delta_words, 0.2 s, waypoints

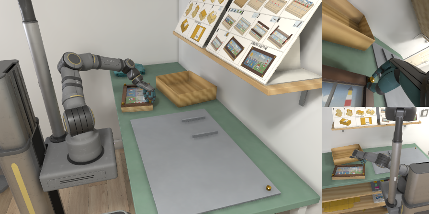R -77 576 1209, 4 100 -2, 90 -5 -44, 9, tips 13 25 104, 13 55 105, 6 38 53. Base. Camera 631, -1 45 89, 100 3 0

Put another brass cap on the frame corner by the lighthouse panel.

R up 9 away 1 tipaway 0 close 1t499500500i500498500m499499510 B500500500
